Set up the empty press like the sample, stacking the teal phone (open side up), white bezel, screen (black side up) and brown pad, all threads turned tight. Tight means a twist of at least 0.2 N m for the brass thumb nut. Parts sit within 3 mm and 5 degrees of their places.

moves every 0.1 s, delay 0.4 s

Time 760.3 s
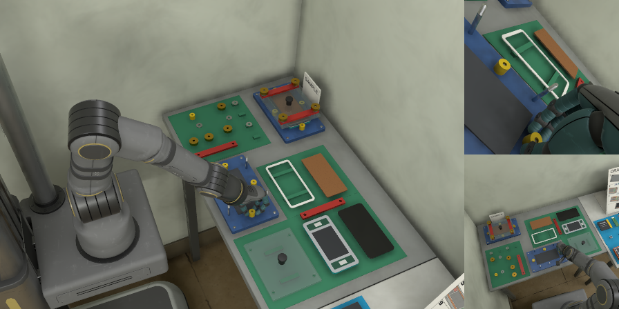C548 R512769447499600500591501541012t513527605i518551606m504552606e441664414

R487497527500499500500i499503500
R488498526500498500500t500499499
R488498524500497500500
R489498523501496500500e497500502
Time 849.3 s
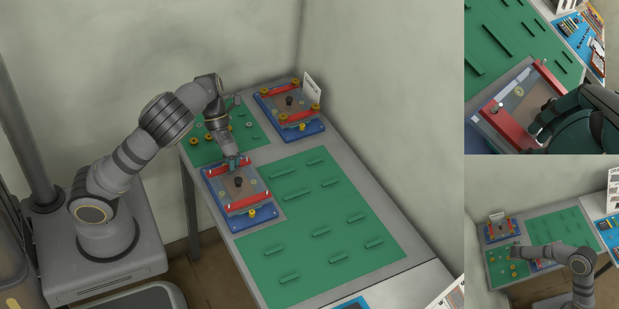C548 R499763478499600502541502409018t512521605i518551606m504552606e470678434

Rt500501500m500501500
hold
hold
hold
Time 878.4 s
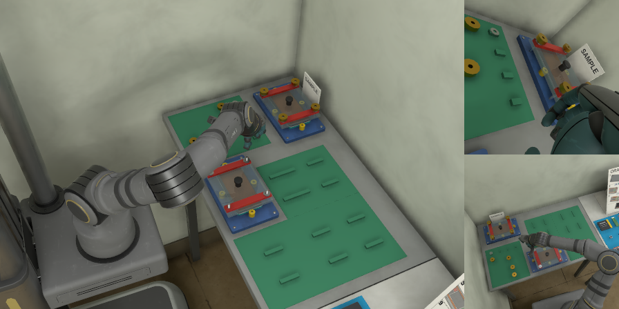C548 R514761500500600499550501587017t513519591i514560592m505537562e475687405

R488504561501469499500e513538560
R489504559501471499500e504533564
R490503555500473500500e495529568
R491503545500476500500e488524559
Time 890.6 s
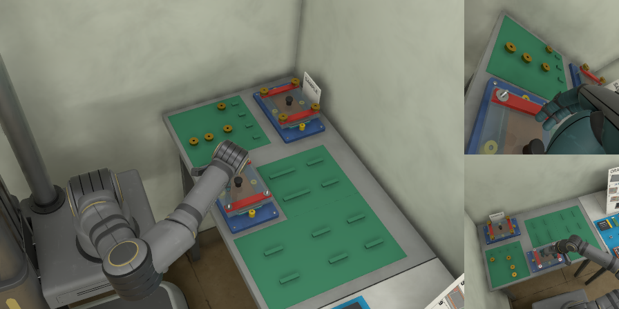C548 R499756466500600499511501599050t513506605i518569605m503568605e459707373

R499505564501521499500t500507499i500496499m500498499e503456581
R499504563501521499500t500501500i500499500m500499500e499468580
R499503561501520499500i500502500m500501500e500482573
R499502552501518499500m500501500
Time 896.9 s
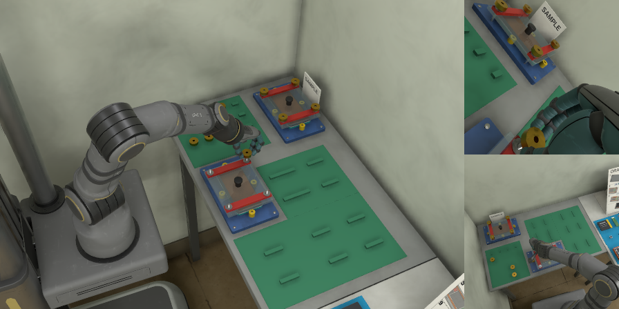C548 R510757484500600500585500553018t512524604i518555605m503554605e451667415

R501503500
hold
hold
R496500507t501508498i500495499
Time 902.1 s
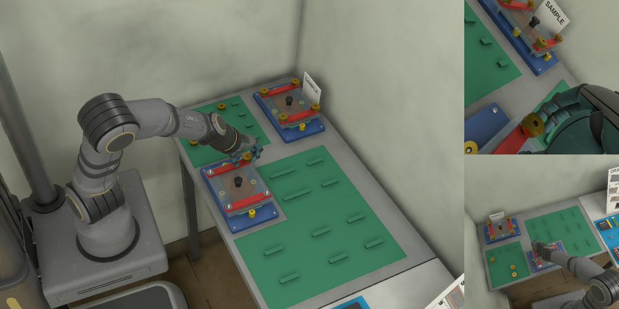C548 R509761479500600500584500554035t513518605i519569606m504562605e447665418

R483499527
R473498514t511505500
R468498494t512511500
R480500477t504506500
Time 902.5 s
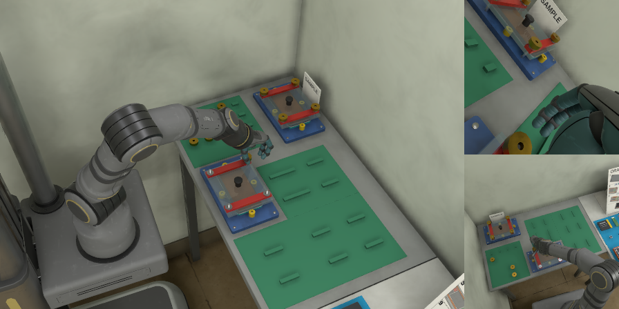C548 R515761485500600500585500553032t506515604i518560605m503560605e456669417

R499502472t500501500
R514502471t498500500e501502483
R516502470t498499500m499492499e505504479
R515501485i499496500m499489498
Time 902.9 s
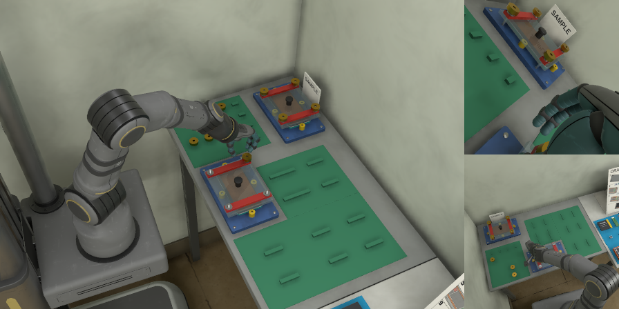C548 R505761488500600500585500553031t514517604i518561605m504561605e450666422

R513501505i498489500m499494499
R507500518i499490499m499499500
R500500517m500501500
R497499510i500500499m500502500
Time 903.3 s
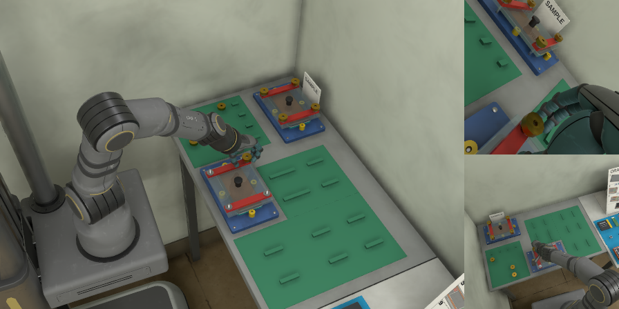C548 R509761479500600501584500554035t513518604i519570606m504563606e446665419

R498499504i500502500
hold
hold
R496500507
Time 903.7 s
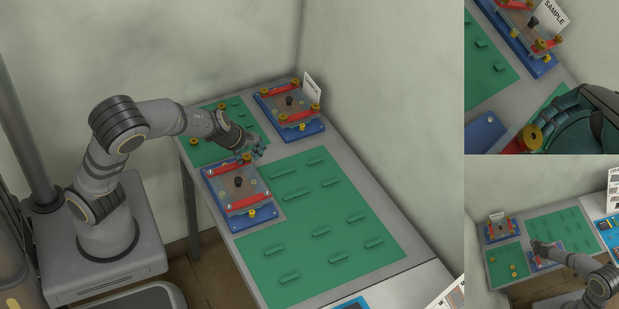C548 R510761484500600500585500553029t513518604i517558605m503560605e451666419

R490500513
R483500510
R481500500
R491500487
R506500480
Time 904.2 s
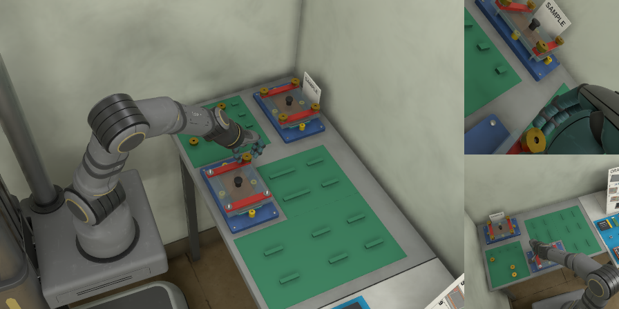C548 R510761485500600500585500553031t513518604i517560605m503561605e451666420

R515501472e503502483
R519501470m499491499
R526500485m499488498
R532500506i499490499m500494499
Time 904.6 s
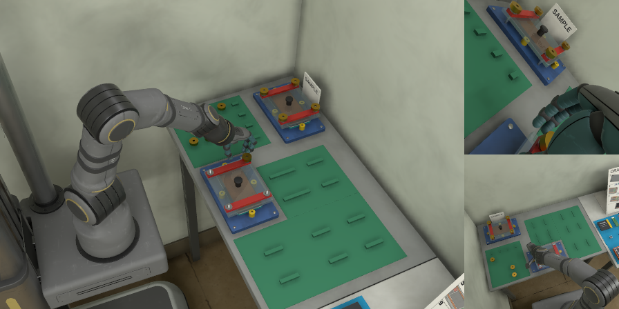C548 R504761487500600500584500553032t513518604i517560605m504565606e445664424

R521501522i500494500m499500500
R502502525i500499500
R488500526m500502500
R483499527i500501500e500499514
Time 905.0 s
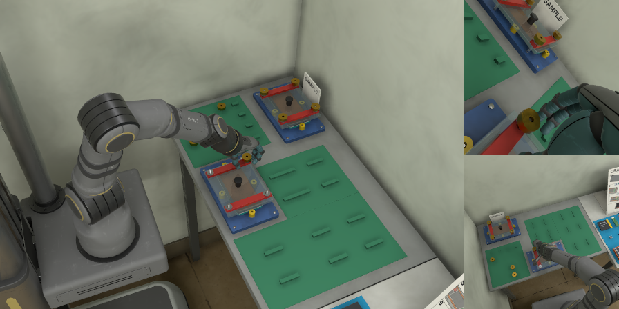C548 R510761479500600501585500553033t513518604i518565605m504561605e448665417

R473498514t511505500e482492512
R468498495t513512500e460484512
R480500477t505506500e462486505
R499502472t500501500e483495496
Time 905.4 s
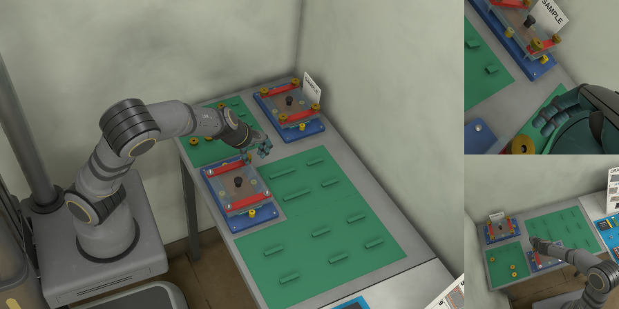C548 R514762486500600500585500553035t503513604i518560605m503560605e455668420

R513502471t498499500m500498500
R518501470m499492499
R526500485m499489499
R533500506t499500500i498490499
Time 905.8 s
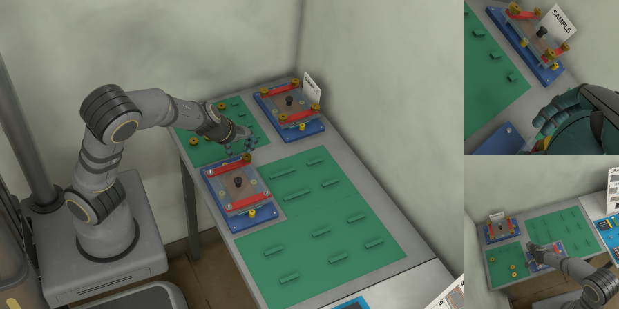C548 R504761487500600500584499553031t515518604i518561605m504563605e445664424

R521501522i499493499m499500500
R502502525i500499500m500502500
R487500526e504500514
R483499527
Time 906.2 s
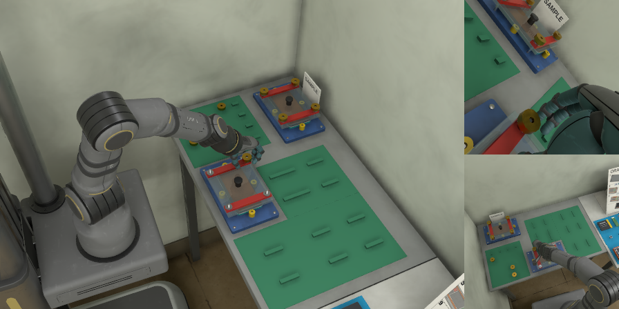C548 R510761479500600500585500553033t513517604i518566606m504561605e447665418

R474498514t511505501
R468499494t512512500
R479500477t505506500
R499501472t500501500
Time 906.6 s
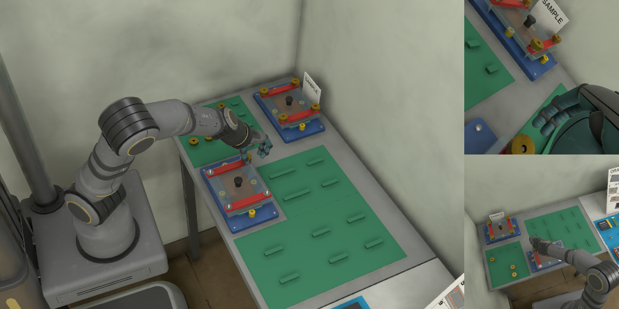C548 R514762486500600500585500553035t504513604i518560605m504561605e455668420

R514502471t498499500
R519501470m499492499
R526500485m498489498e522509481
R532500505i498490499e538516486
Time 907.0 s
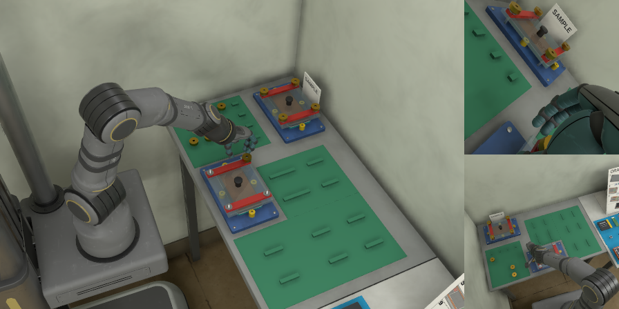C548 R504761487500600500584499554031t515518604i518561605m504563606e445664425

R522501521i499493499m499499500e533513498
R503502525i500499500m500501500e515505510
R488500526e503499515
R483499527
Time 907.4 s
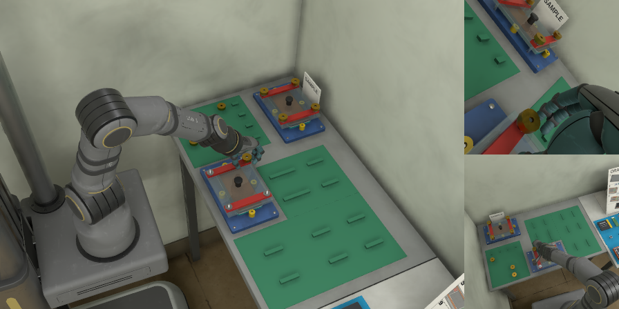C548 R510761479500600501585500553033t513518604i519566606m504561605e447665420

R474498515t510505501m500501500
R467498496t513512500
R478500478t505507500
R498502473t500501500
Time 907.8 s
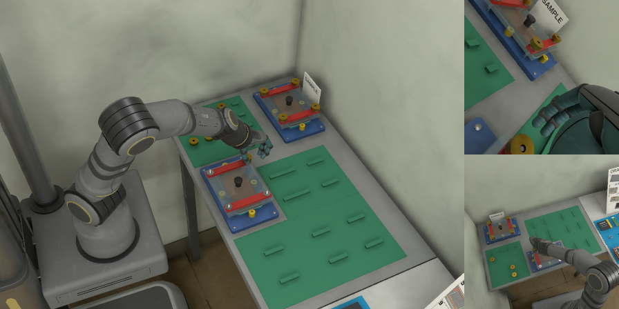C548 R514762486500600500585500553034t504513604i518560605m503560605e455668420

R513502472m500498500
R517502469m499493499
R515501483m499489499
R514501502i497490499m500493499
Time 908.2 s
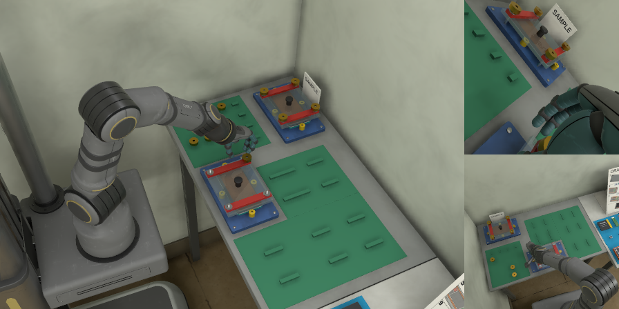C548 R504761487500600500585499553031t515518604i518561605m503563605e444664426

R507500517i498489499m500499500
R501500517i499493499
R497500510i500499500m500502500
R498500504i500502500
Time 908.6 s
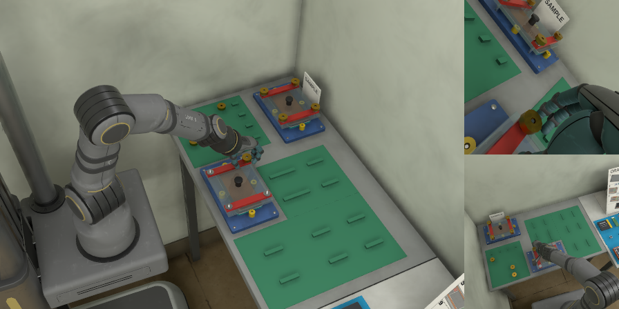C548 R509762479500600501585500553035t513518605i519569606m504562605e445664421

hold
hold
hold
R500488501t500495500i500505500m500505500
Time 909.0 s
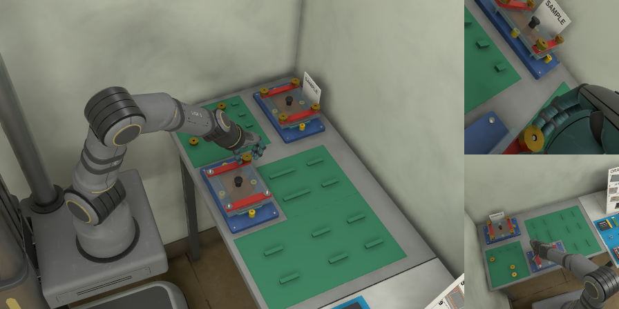C548 R510762484500600500585500553029t513518605i517558605m504560605e449665423

R497478504500497500500e493499486
R486477516500490500500e497501482
R473484530500480500500m500501500
R462497542500472500500
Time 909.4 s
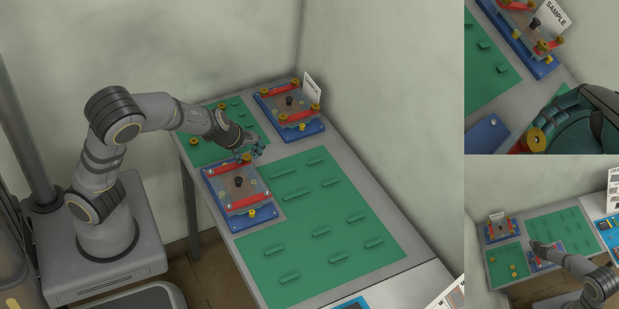C548 R510762485500600500585500553031t513517605i517561605m503561605e449665423

R458507547500468500500
R457514547500466501500
R460516545500466501500
R467513537500468501500
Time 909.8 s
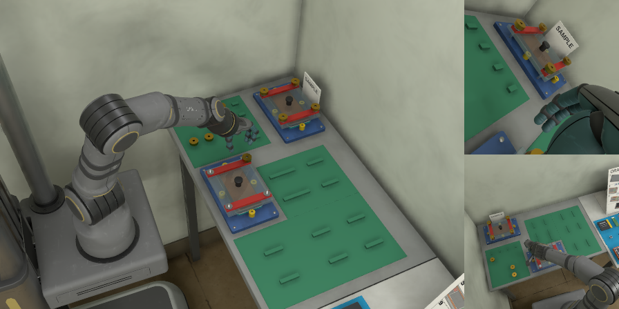C548 R504755492500600500576500565040t513513605i517565605m503566605e448665418

R476510527501473500500
R487505515501483500500
R495502506501492500500
hold
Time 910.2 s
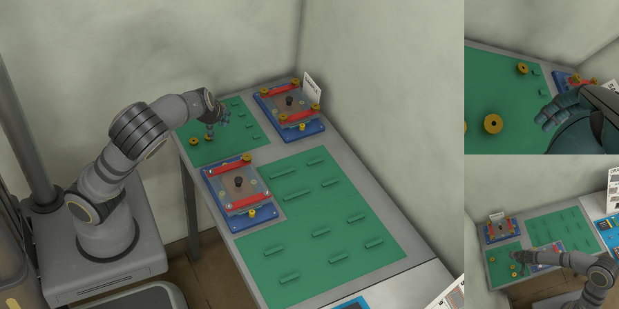C548 R489759508500600499542501591040t513513605i517565605m503566605e459670419

hold
hold
R500506499
R500513499e503502506
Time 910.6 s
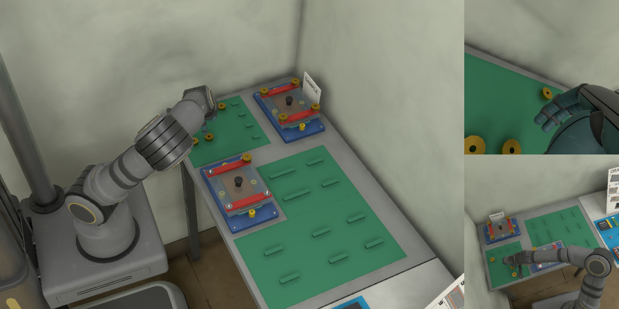C548 R484761514500600500523500597040t513513605i517565605m503566605e470678419

R500522499e503501512
R501526499e502500517
R500524499e499498518
R500517499e498498515
R500509499e498499508
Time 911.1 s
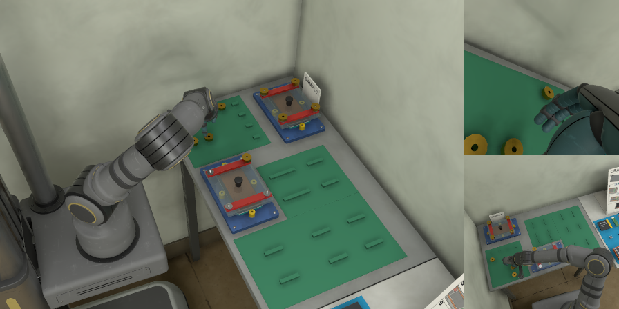C548 R484763514500600500523500597040t513513605i517565605m503566605e470678420

Re499499504
hold
hold
hold
